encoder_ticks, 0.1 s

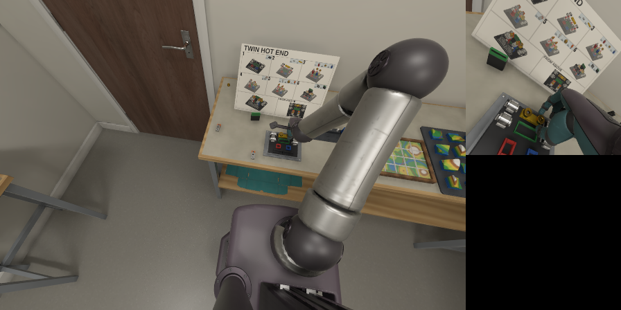R joints 18 48 16 116 21 -26 -27, 541 -24 41, 5 -1 -100, 99 -11 5, 10, tips 12 29 124, 19 65 126, 6 44 74, -10 40 65, -21 40 59. Torso joints 774. Base. Camera 6 162 791, 46 7 -88, 14 -99 0
2248,2599,2227,3373,2282,1753,1744,10,12,29,124,19,65,126,6,44,74,-10,40,65,-21,40,59,774,0,0,2048

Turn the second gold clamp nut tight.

2248,2599,2227,3373,2282,1753,1744,2,2,36,124,29,58,126,6,44,74,-10,40,65,-21,40,59,774,0,0,2048
